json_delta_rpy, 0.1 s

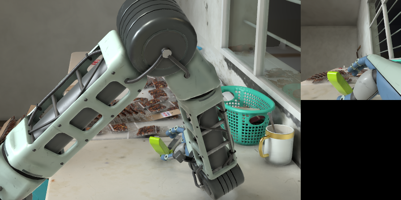R 650 215 67, -60 68 -42, 35 70 62, 53, tips 12 6 104, 20 72 105, 5 72 105, -8 34 55, -18 32 50. Camera 475 -950 562, 11 95 -30, 99 -11 0

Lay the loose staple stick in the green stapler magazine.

{"arm": {"position": {"x": 4.1, "y": -2.8, "z": 16.0}, "rotation": {"roll": -0.7, "pitch": -1.2, "yaw": 0.3}, "grip": 0.65}}
